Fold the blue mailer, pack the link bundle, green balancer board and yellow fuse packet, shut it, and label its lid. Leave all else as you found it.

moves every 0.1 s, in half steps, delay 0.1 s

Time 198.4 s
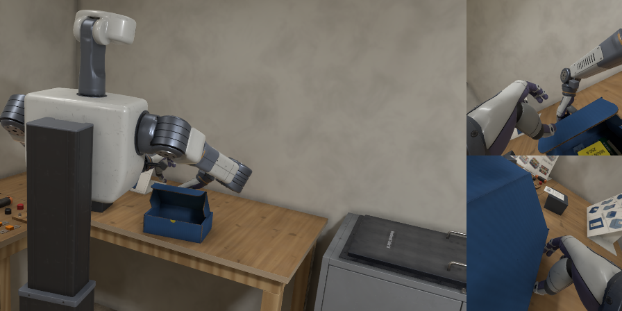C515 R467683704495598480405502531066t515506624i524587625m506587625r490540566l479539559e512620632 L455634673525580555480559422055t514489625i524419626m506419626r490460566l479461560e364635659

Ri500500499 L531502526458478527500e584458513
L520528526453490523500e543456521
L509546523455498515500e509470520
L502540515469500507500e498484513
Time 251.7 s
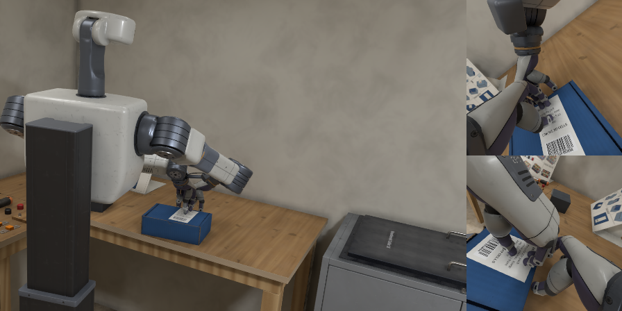C515 R474683699493595470405503531066t515506624i524587625m506588625r490540566l479539559e512620632 L473675687500600500476500403016t516469624i523439624m506437624r490460566l479461559e383622663

Lt500499500
Li502493502m500497502
R505496509502500499500 L493496500503498501500t499508501i501487502m500490502
R512484521504500500500 L482476492507498500500t499509501i501485502m500489502
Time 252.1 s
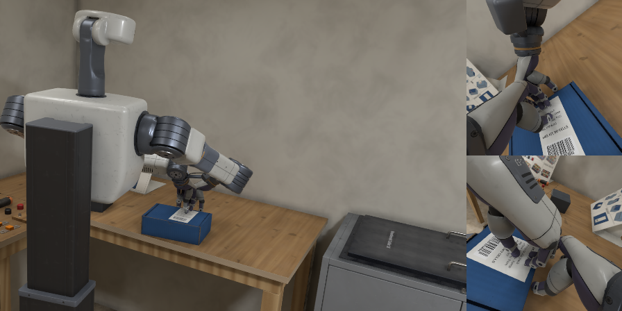C515 R474683699493595470405503531066t515506624i524587625m506588625r490540566l479539559e512620632 L472675687501600500476501403016t516468624i524438625m506437625r490460566l479461559e382622663

R524472525506502499500t500498500i500502500m500502500 L465458488512500497500t499514500i501481500m499483500
R535462516508506498500 L444450484514502496500t500518500i499486499m500485499
R547456500510508497500i500502500 L423456483512500497500i499493499m500490499e427494526
R557450490511510496500 L410462481511500498500e416494523
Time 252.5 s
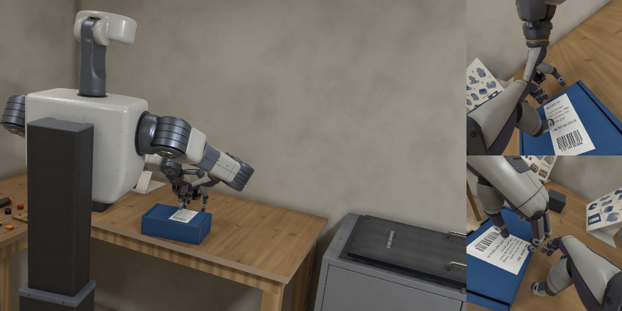C515 R479678703493596473405502532069t515505624i524588625m506589625r490540566l479539559e514617632 L466668685502600508476508403049t515482624i525417626m506419626r490460566l479461559e376622666

R563448484511510496500 L402466483511500498500e409494519
R566448482509510495500 L400468484511500498500e406494513
R562450482509510495500 L399468485511500498500e406492509
R562450482510510497500 L399468485511500498500e406488506
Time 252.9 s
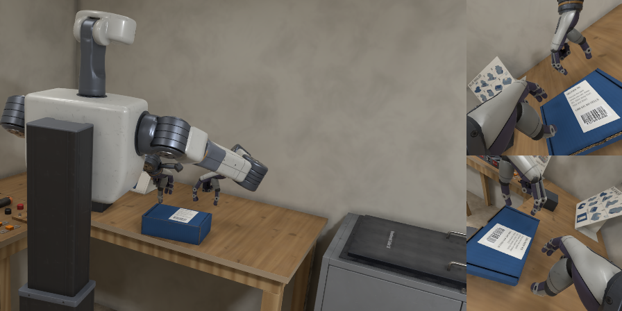C515 R491668701495598481408503539070t515505624i524589625m506589625r490540566l479539559e525613624 L448661682504599516477516404061t515491624i524415625m506415625r490460566l479461559e358621670

R563450481510510497500 L397468486511500498500e405484500
R565448480510510497500 L399468485511500498500e402484495
R551458484507508496500 L418474487508500498500e422484493
R525478492 L458488492
